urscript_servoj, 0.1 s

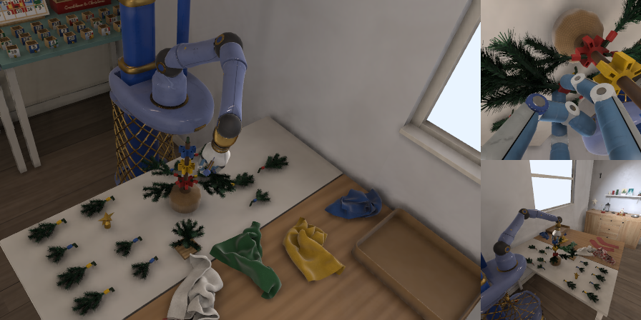R joints -14 52 -54 80 32 81 139, 515 -160 196, -26 -1 -97, -97 -1 26, 16, tips 0 28 101, 9 3 148, -10 3 148. Torso joints 521. Base. Camera 1249 -849 1211, -48 55 -68, 67 74 13
servoj([-0.2512, 0.9029, -0.9463, 1.3877, 0.5550, 1.4151, 2.4177])
rq_move(226)
set_thumb([0.000, 0.028, 0.101])
set_index([0.009, 0.003, 0.148])
set_middle([-0.010, 0.003, 0.148])
set_torso([0.521])
set_base([0.000, 0.000, 0.0000])

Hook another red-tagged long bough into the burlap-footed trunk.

servoj([-0.0162, 1.0361, -0.9383, 1.0967, 0.6483, 1.6434, 2.6518])
rq_move(227)
set_thumb([0.000, 0.028, 0.102])
set_index([-0.010, -0.001, 0.137])
set_middle([0.009, -0.001, 0.138])
set_base([0.000, 0.000, -0.0001])
